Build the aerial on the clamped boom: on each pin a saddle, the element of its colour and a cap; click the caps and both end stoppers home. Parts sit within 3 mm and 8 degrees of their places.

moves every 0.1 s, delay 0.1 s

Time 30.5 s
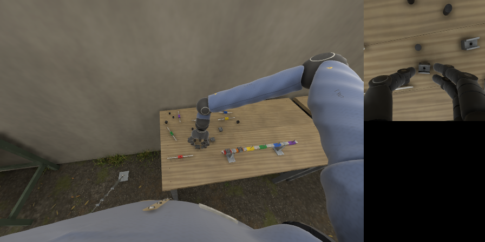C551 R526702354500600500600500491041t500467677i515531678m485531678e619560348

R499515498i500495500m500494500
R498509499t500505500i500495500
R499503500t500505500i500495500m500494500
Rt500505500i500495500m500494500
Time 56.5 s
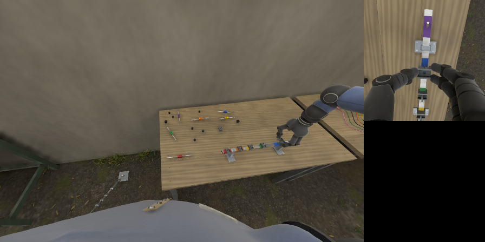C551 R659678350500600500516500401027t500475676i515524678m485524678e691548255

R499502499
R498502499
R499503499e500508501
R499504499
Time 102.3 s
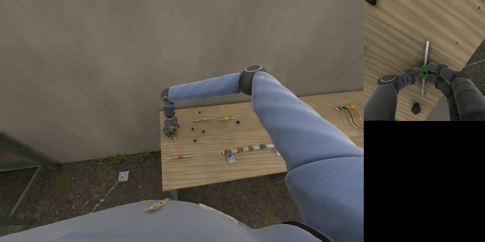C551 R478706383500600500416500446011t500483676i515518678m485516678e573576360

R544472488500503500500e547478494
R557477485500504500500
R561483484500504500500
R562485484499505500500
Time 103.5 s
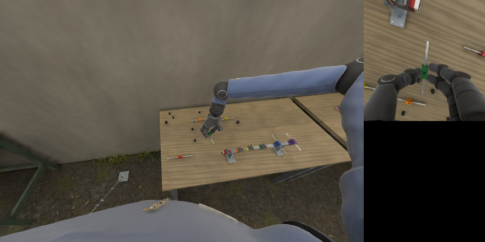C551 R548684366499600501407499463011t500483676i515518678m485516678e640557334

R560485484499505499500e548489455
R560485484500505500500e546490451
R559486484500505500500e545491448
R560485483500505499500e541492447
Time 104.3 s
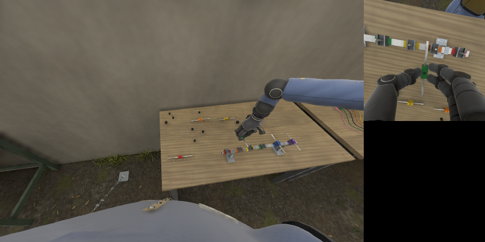C551 R600673354499600500403499477011t500483676i515518678m485516678e677550292

R559488483500505499500e525502443
R557489485500505500500e520502447
R550495487e514503458
R536504491500502499500
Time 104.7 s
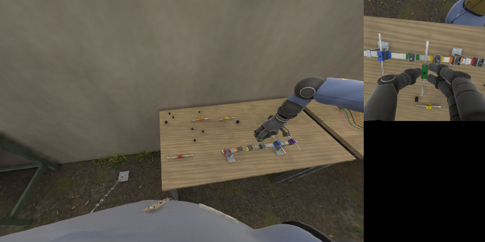C551 R625667348499600500401499484011t500483676i515518678m485516678e687548269

R521512494
R508515497
R501511499
R499508499
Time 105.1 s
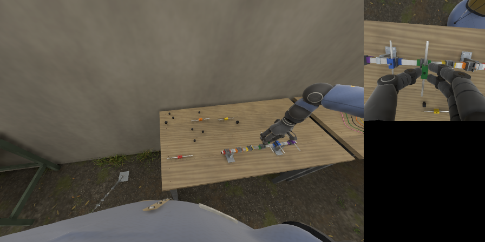C551 R633674346500600500401500485011t500483676i515518678m485516678e690551261

R499505498
R499503499
R498502499
hold
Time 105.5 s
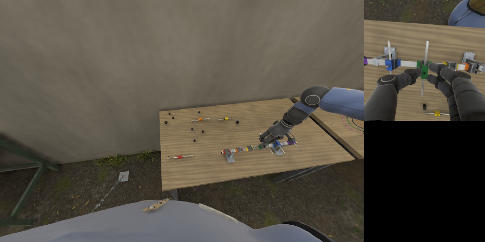C551 R633677346500600500401500485011t500483676i515518678m485516678e690553261

Ri500493497m500493498
R499499500
hold
hold
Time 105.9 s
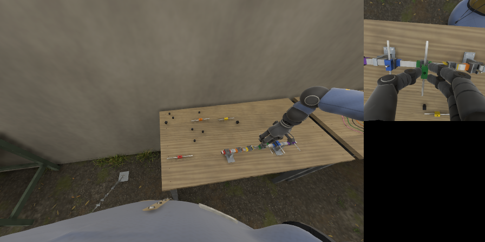C551 R633677346500600500401500485011t500483676i515517677m485516678e690553262

hold
hold
hold
R498497499
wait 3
R499499499500499500500
R500501499500498500500
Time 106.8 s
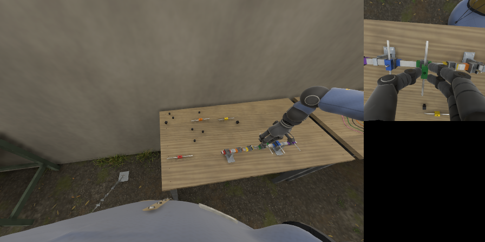C551 R633677346500600500401500485011t500483676i515517677m485516678e690553262

R500502499500498500500
R499502499
R499502499
R499502499
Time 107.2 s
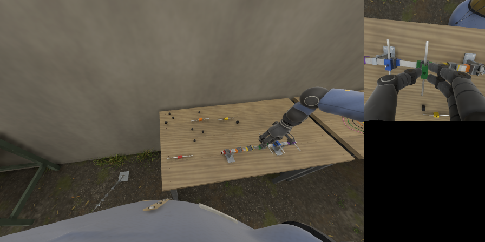C551 R633678346500600500402500483011t500483676i515517677m485516678e690553262

R499503499
R498503499
R498504499
R499504499
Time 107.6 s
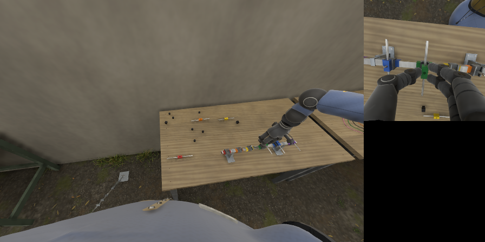C551 R633680346500600500402500483011t500483676i515517677m485516678e689554262

R499504499
R499504499
R498504499
R498504499
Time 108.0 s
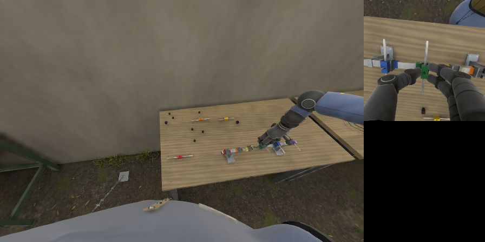C551 R633682346500600500402500483011t500483676i515517677m485516678e689555263

R499504499
R499505499
hold
hold
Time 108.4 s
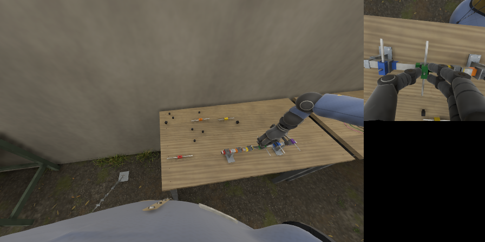C551 R633685346500600500402500483011t500483676i515517677m485516678e689556263

hold
Rt500507497i500494498
Rt500503499i500497499m500497499
Rt500499500i500501500m500501500
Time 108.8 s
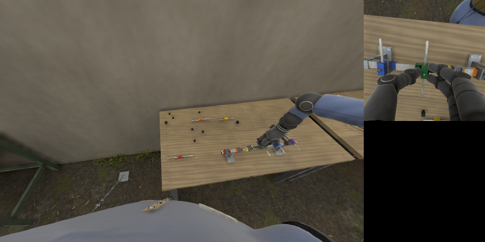C551 R633685346500600500402500483011t500483676i515517677m485516678e689556263

Rt500498500i500502500m500502500
Rt500497500i500503500m500503500
Rt500498500
Rm500502500
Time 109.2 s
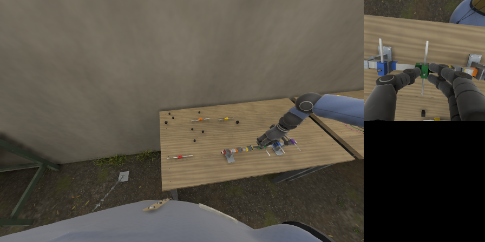C551 R633685345500600500402500483017t500480676i515520677m485519678e689556263

R498491500t500496500i500503500m500504500
R497480502
R490478518500505500500i500502501e494489517
R481483538500511500500
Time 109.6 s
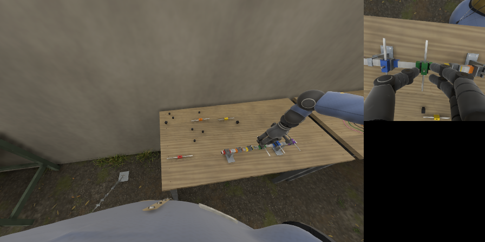C551 R632679349499600501401500485024t500476676i515523678m485523678e688553265

R476493550499519499500
R476503549499526500500
R477509545500529500500
R479510543501530500500e480508541
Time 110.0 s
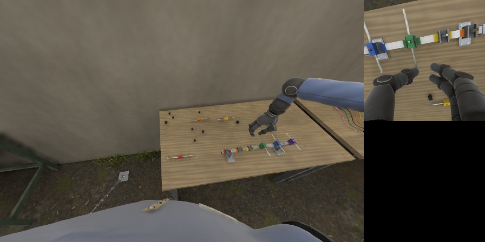C551 R624679366500600499401500514025t500475676i515523678m485523678e682552282

R479510542501529500500e477509541
R479510543501530500500e476511540
R478511543501530500500e475515538
R478510544501529500500e473515539
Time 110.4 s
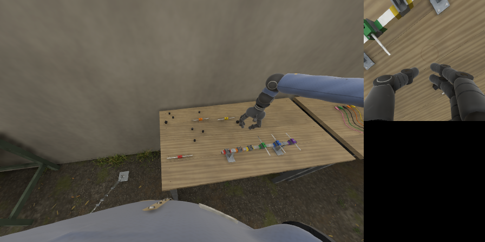C551 R615684385500600499416500555025t500475676i515523678m485523678e672556300

R478512544501529499500e470517539
R479510544501530499500e469518537
R479510543501530500500e468518535
R479510543501530500500e466517534
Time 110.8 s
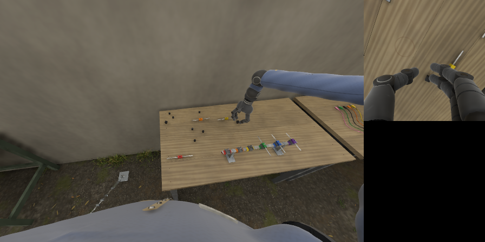C551 R607689403500600499447501585025t500475676i515523678m485523678e660561316

R479511541501526500500
R480511540501521499500
R485510532501514499500
R489512520
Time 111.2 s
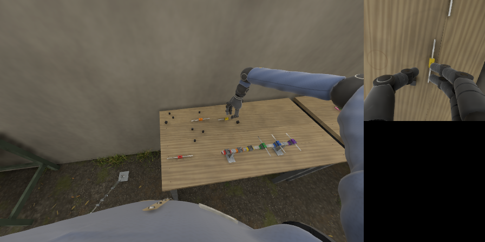C551 R598695421500600499480501598025t500475676i515523678m485523678e645568329

R495511509502501500500
R498509502
R500506499
R499503499
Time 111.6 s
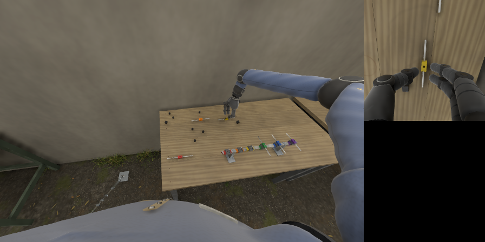C551 R597700425500600500483500599025t500475676i515523678m485523678e640572333

R499501500
R499500500
hold
hold
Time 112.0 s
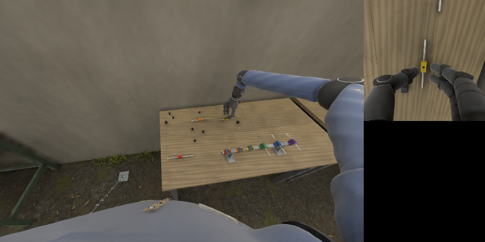C551 R597701425500600500483500599025t500475676i515523678m485523678e639573333

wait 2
R498501498
R498506498
R498512498500501500500
R499515498t500504500i500495500m500496500
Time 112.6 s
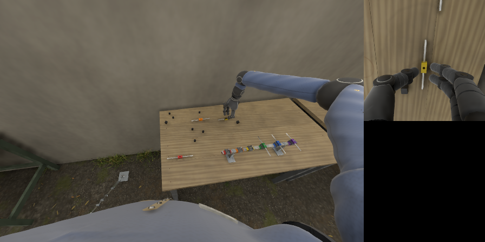C551 R596703425500600500483500599025t500475676i515523678m485523678e639574333

R499513498t500505500m500495500e493508504
R499508499t500505500i500494500m500495500
R499503499t500505500i500494500m500495500
Rt500505500i500494500m500495500
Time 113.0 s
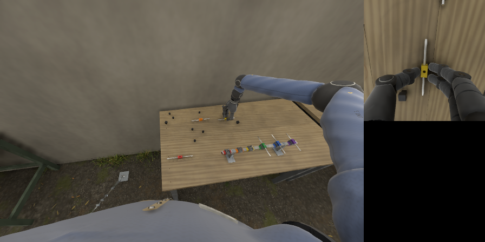C551 R596709425500600500484500599016t500480676i515518678m485519678e638577334

Rt500501500i500499500m500499500
Rt500504498i500497498m500497498
Rt500507497i500494497m500494498
Rt500510496i500492497m500493497
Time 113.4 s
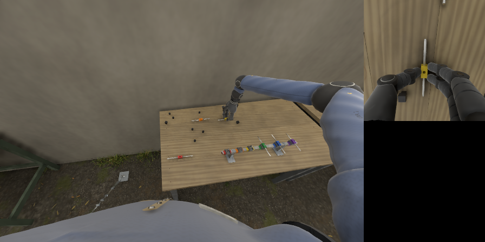C551 R596709425500600500484500599013t500482677i515516678m485517678e638578334

R499496499
R499488495i500492497m500493497
R501479488500498499500
R504473472500489500500
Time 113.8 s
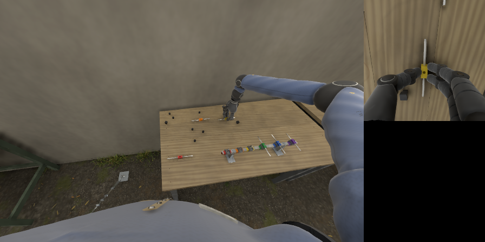C551 R597707423500600500483500599011t500482676i515516678m485516678e639577333

R506473456500480500500
R509476448499474500500e536480470
R508479449499472500500e531478472
R507480450499470500500
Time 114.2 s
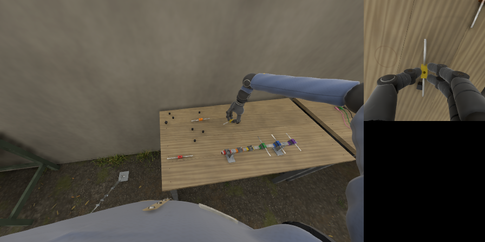C551 R600696406500600501455499589011t500482676i515516678m485516678e652568323

R506480451499470500500
R507481451499470500500
R507481451498470500500
R508480450498469500500e524485468
